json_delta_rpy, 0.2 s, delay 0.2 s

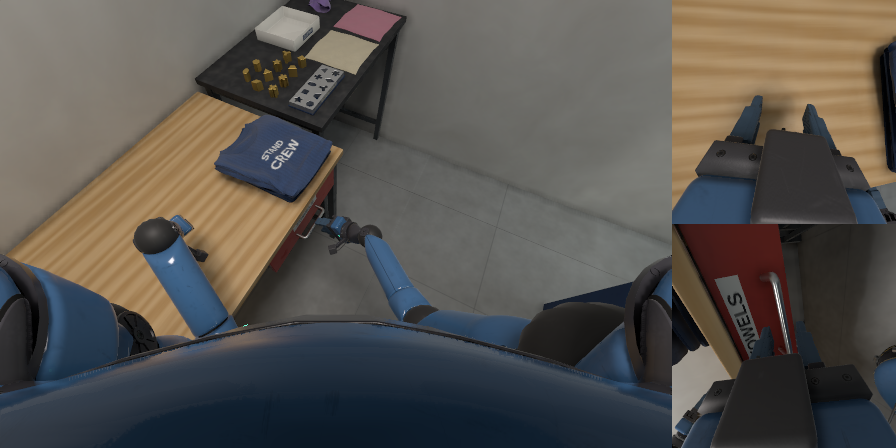R 526 51 712, 46 70 -55, -25 -49 -83, 34. L 401 446 908, 42 39 -82, 73 -68 5, 59. Base. Head 0 63. Camera 94 0 1567, 46 0 -89, 0 -100 0

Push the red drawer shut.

{"right": {"position": {"x": -13.7, "y": -20.2, "z": 16.1}, "rotation": {"roll": 0.4, "pitch": 0.0, "yaw": 0.0}, "grip": 0.62}}
